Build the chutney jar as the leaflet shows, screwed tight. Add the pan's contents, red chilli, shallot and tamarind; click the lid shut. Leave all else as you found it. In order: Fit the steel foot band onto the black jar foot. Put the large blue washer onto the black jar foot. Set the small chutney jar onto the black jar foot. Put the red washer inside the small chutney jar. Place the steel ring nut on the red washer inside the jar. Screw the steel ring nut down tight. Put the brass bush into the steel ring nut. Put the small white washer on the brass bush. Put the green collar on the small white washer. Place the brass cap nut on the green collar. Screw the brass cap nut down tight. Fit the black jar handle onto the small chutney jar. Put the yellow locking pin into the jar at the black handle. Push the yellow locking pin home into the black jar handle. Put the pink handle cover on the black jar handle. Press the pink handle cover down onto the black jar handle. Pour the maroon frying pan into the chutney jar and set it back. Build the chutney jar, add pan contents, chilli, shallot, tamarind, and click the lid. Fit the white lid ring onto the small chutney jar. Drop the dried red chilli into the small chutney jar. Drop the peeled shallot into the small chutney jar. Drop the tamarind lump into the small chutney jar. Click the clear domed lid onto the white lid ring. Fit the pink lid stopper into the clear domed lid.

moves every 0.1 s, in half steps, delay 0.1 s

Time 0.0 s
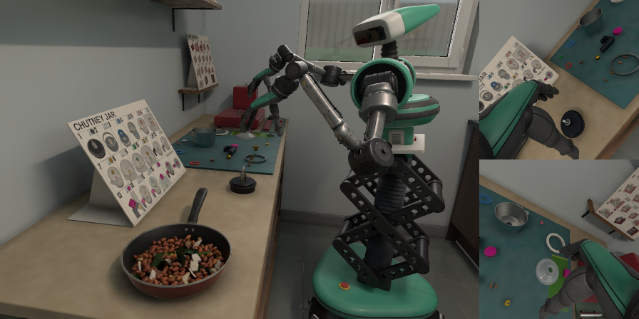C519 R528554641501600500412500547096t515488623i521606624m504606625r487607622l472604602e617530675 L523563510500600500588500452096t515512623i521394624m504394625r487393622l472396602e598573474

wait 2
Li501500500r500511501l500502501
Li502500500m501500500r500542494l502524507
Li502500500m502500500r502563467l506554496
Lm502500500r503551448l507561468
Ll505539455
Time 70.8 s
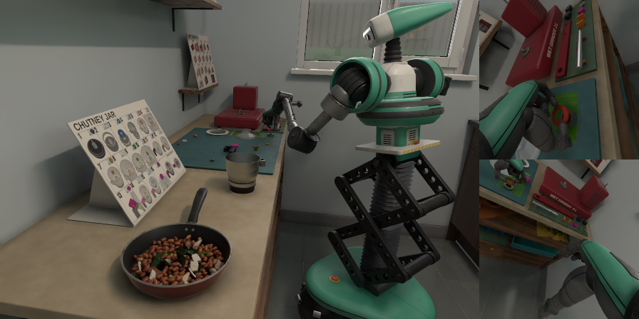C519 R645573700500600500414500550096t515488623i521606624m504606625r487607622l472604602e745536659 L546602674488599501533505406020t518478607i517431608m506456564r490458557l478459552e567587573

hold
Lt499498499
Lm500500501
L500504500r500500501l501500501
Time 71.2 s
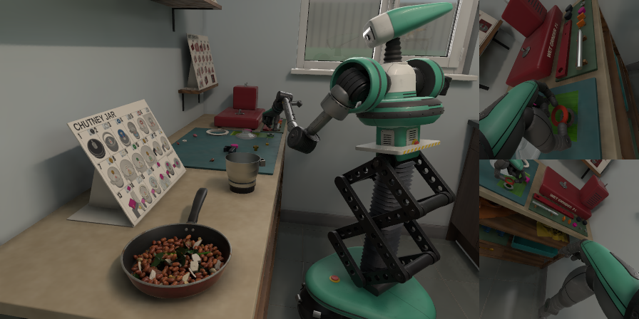C519 R645573700500600500414500550096t515488623i521606624m504606625r487607622l472604602e745536659 L546602673488599501533505406020t517478607i517430608m506456564r490458557l478459552e567587573

L500510500
L500516500
L500516500
L500512500
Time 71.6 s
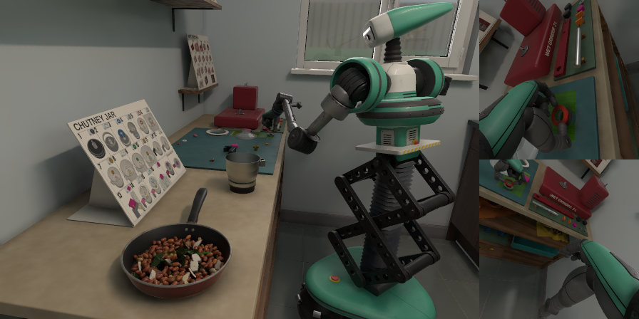C519 R645573700500600500414500550096t515488623i521606624m504606625r487607622l472604602e745536659 L546605674488599501533505406020t517478607i517430608m506456565r490458558l479459553e568588572

hold
hold
L500500500
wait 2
L500502500
L500504500
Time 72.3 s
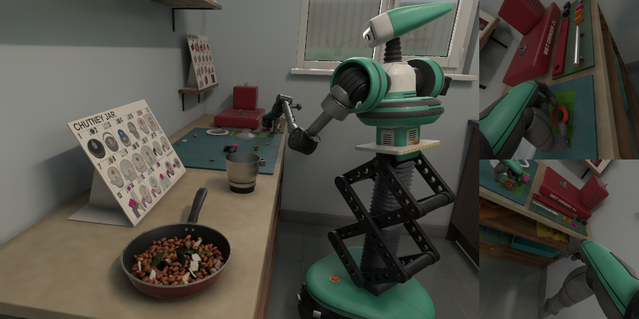C519 R645573700500600500414500550096t515488623i521606624m504606625r487607622l472604602e745536659 L546606674488599501533505406020t517478607i517430608m506456565r490458558l479459553e568588572

L500506500
L500504500
L500504500
L500504500
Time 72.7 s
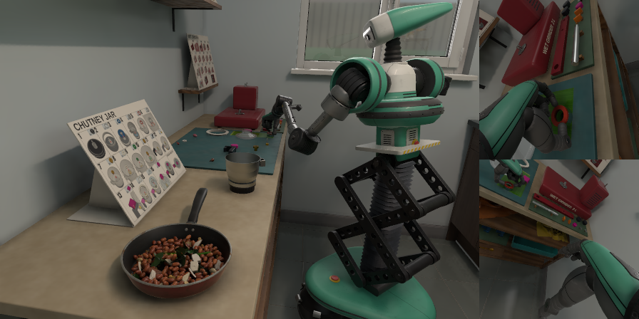C519 R645573700500600500414500550096t515488623i521606624m504606625r487607622l472604602e745536659 L546607674488599501533505406020t517478607i517430608m506456565r490458558l479459553e568588572

L500506498
L500498500
L500498500
hold
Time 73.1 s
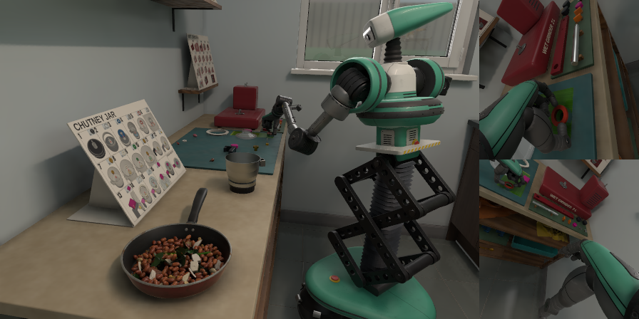C519 R645573700500600500414500550096t515488623i521606624m504606625r487607622l472604602e745536659 L546607674488599501533505406020t516478607i517430608m506456565r490458558l479459553e568588572

hold
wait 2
Lt500499499i501503499
Lt500499500i500501500
Lt500501500i500499500
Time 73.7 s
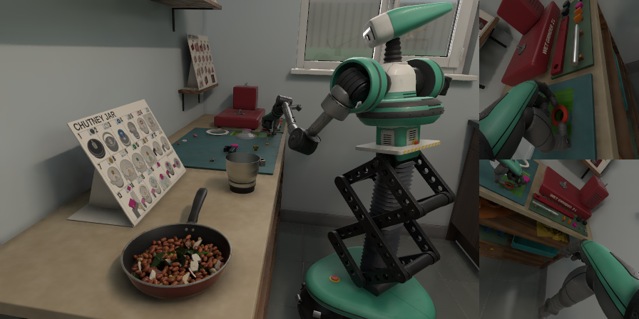C519 R645573700500600500414500550096t515488623i521606624m504606625r487607622l472604602e745536659 L546607674488599501533505406020t517478607i517430608m506456565r490458558l479459553e568588572

Lt500502500i500498500
Lt500503500i500497500
Lt499506500i499493500m500501503r500500502l500501502
Lt499504500m500501506r500501505l500501504
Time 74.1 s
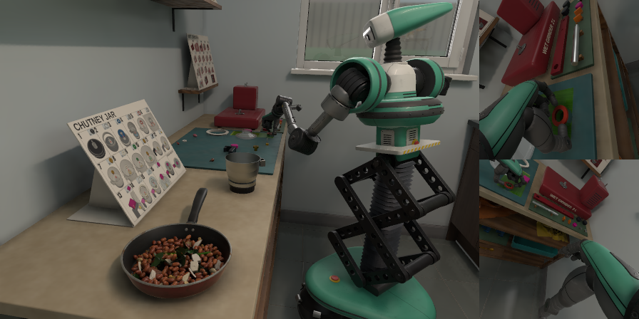C519 R645573700500600500414500550096t515488623i521606624m504606625r487607622l472604602e745536659 L546607674488599501533505406024t517480607i517428608m506456565r490458558l479459553e568588572

Lm500500506l500501504
Lm500500505r500501505l500501504
Lm500500504r500501503
Lr500500502
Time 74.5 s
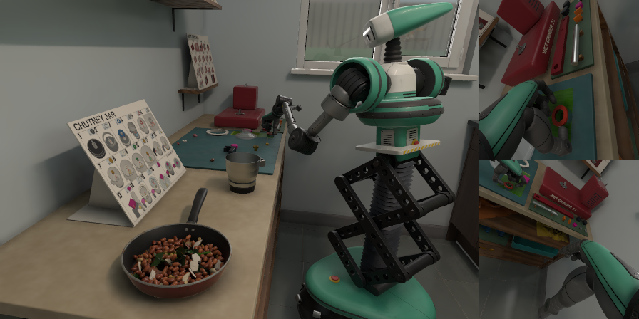C519 R645573700500600500414500550096t515488623i521606624m504606625r487607622l472604602e745536659 L546607674488599501533505406029t516484607i516422608m506457572r490459564l479461558e568588572

Lr500500501
Ll500500501
hold
L500492498
L500478498
L500468500
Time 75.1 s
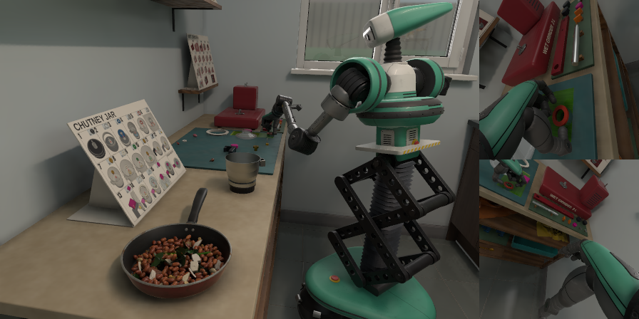C519 R645573700500600500414500550096t515488623i521606624m504606625r487607622l472604602e745536659 L546606674488599501533505406029t516484607i516422608m506457574r490460566l478461560e568588572

L500464500
L500470500
L500484500
hold
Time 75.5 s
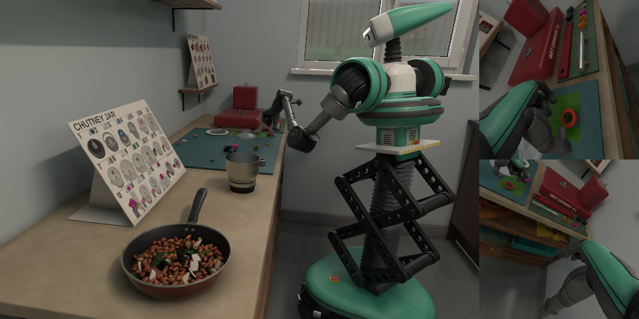C519 R645573700500600500414500550096t515488623i521606624m504606625r487607622l472604602e745536659 L546600674488599501533505406029t516484607i516422608m506457574r490460566l478461560e567587573

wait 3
L502498500
hold
hold
L500500500
hold
hold
Li500500501
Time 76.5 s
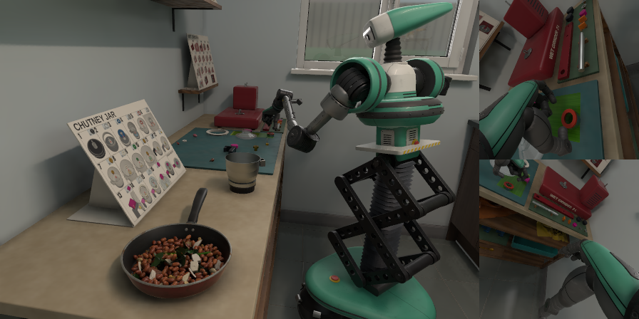C519 R645573700500600500414500550096t515488623i521606624m504606625r487607622l472604602e745536659 L546600674488599501533505406029t516484607i516422608m506457574r490460566l478461560e567587574

Lt502503507i499495509
Lt502512515i498484516
Lt499522515i499479514
Lt497523509i501480506
Lt499516502
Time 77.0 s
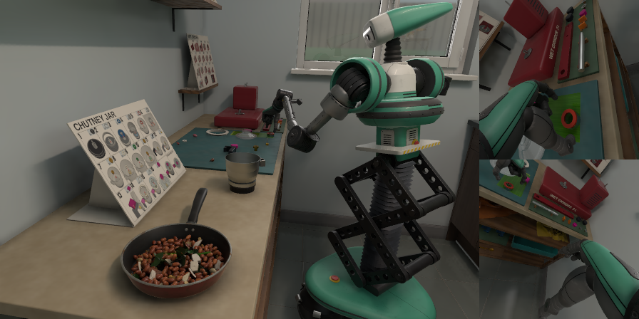C519 R645573700500600500414500550096t515488623i521606624m504606625r487607622l472604602e745536659 L546600674488599501533505406056t516500623i514402624m506457574r490460566l478461560e567587574

Lt500507499i501495499
Lt500503499
hold
hold
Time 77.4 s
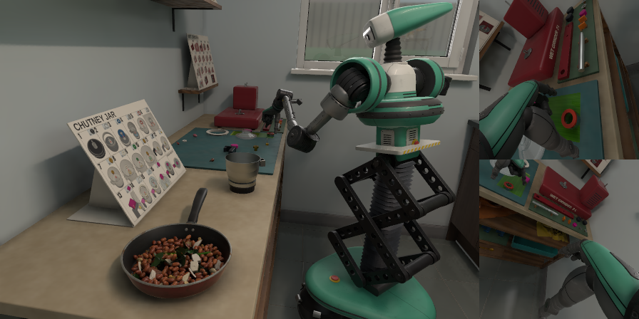C519 R645573700500600500414500550096t515488623i521606624m504606625r487607622l472604602e745536659 L546600674488599501533505406072t515512623i515394624m506457574r490460566l478461560e567587574

hold
L498498498500494500500t500490502i500510502
L498498496498488500500t500485502i500516502
L496496496498482498500t500484501i500516501e493492507
L494496495496476498500t500489500i500512500e484486505
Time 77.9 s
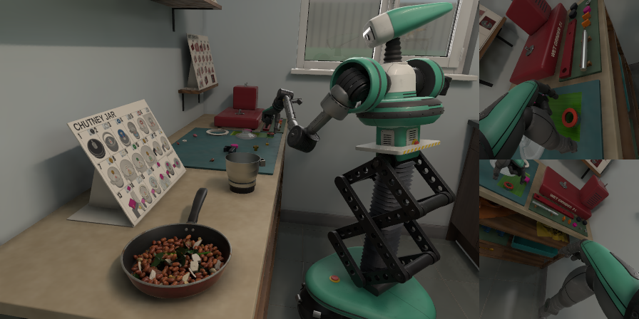C519 R645573700500600500414500550096t515488623i521606624m504606625r487607622l472604602e745536659 L546600673489599500539504408054t515501625i515407626m506457574r490460566l478461560e567587574

L492496495496474498500t500490500i500511500
L492496495496476498500i500505500
L496498494498482498500t500495500i500505500
L498498496498488498500t500497500
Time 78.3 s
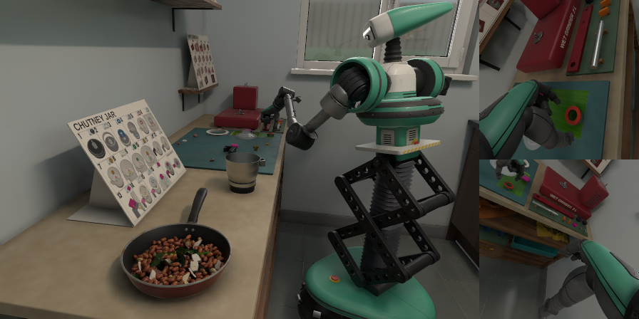C519 R645573700500600500414500550096t515488623i521606624m504606625r487607622l472604602e745536659 L544599672491599495554501416037t515489625i515418626m506457574r490460566l478461560e566585576

Lt500497500
L498498500500498500500t500500499i500502500
Lt500495499i500507499m500500498r500500498l501500498
Lt500499500i500501500m500499500r499500500l501500500
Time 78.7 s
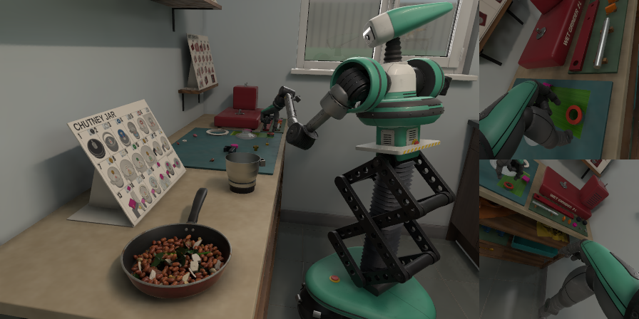C519 R645573700500600500414500550096t515488623i521606624m504606625r487607622l472604602e745536659 L544599672492599494558500418033t515487624i515421626m506457574r490460566l478461560e567584577

L502502500i500498500m500500501r500500501
L508512505m500500501r500500501l500500501
L515522511e496498500
L511526509e488496495
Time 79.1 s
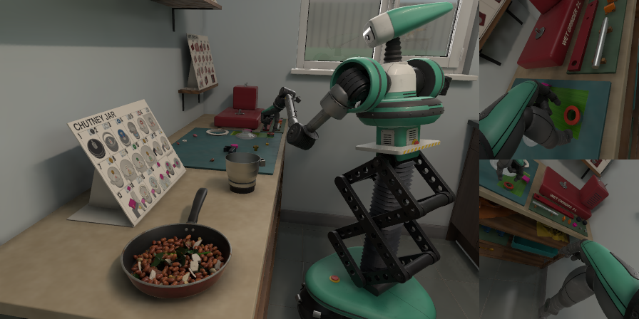C519 R645573700500600500414500550096t515488623i521606624m504606625r487607622l472604602e745536659 L545601673492599494558500418032t515486624i515421625m506456574r490460566l479461560e567585577

L502524504e487496493
L500514500e494500495
hold
hold
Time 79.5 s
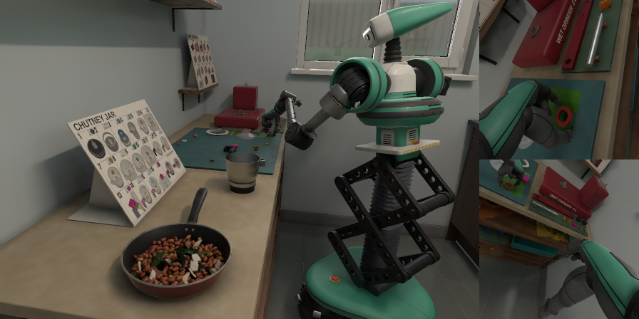C519 R645573700500600500414500550096t515488623i521606624m504606625r487607622l472604602e745536659 L546605673491599494558500418032t515486625i515421625m506456574r490460566l479461560e565584576

hold
Lt500497500i500503500
Lt500494500i500505500
hold
Lt500495500i500505500
Lt500496500i500505500
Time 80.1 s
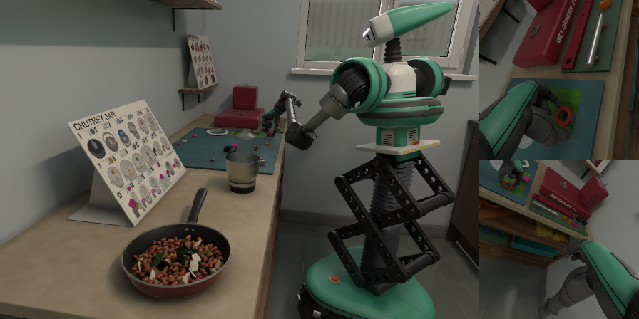C519 R645573700500600500414500550096t515488623i521606624m504606625r487607622l472604602e745536659 L546605673492599494558500418025t515481625i515425625m506456574r490460566l479461560e565584576

Lt500496500i500505500
Lt500496500i500505500
Lt500498500i500502500
Lt500494499i500506499m500500498r500500498l500500499
Lt501491498i501508498m500500497r500500497l501500497
Lm500500497r500500497
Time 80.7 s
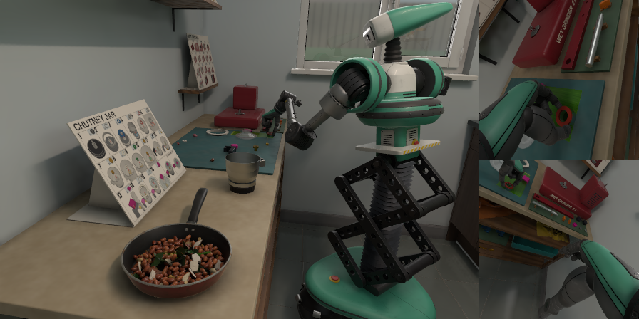C519 R645573700500600500414500550096t515488623i521606624m504606625r487607622l472604602e745536659 L546605673492599494558500418020t515478625i515429626m506456573r490460565l479461559e565584576

Lt501490498i501510498m500500497r500500497l501499497
Lt500490498m500500497r500500497l501500497
Lm500500497r500500497
Lm500500497r500500497l500500498
L500498498
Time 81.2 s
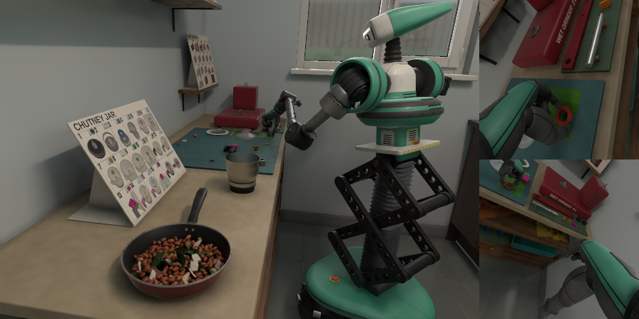C519 R645573700500600500414500550096t515488623i521606624m504606625r487607622l472604602e745536659 L546605673492599494558500418019t515477624i515430625m506456569r490460561l480461555e565584576

L498484494m500500497r500499497l500499498
L493470485
L480466453m500500497l500499498
L465470421
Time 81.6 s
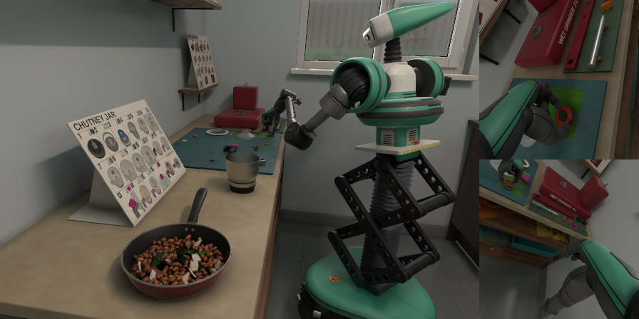C519 R645573700500600500414500550096t515488623i521606624m504606625r487607622l472604602e745536659 L545602672491599495558500418019t515477624i515430625m507456565r491459558l479460553e564584576

L456472401t501491498m500499498r499499499l500499499
L451470396
L451470392498500498500
L453470391r500498499l500499500
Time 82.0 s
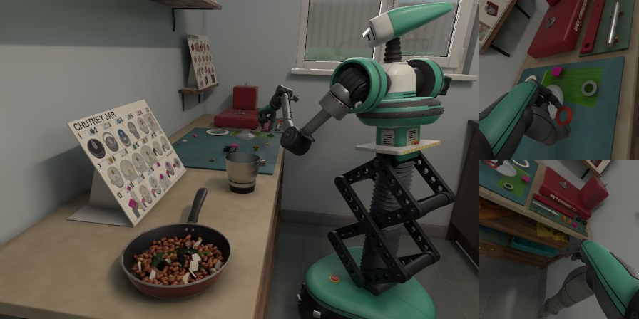C519 R645573700500600500413500550096t515488623i521606624m504606625r487607622l472604602e745536659 L537595653491599495558501418019t515477624i515430625m507456563r490458556l479459551e559586561

L455470391
L457470389
L461472387
L464476385498500498500
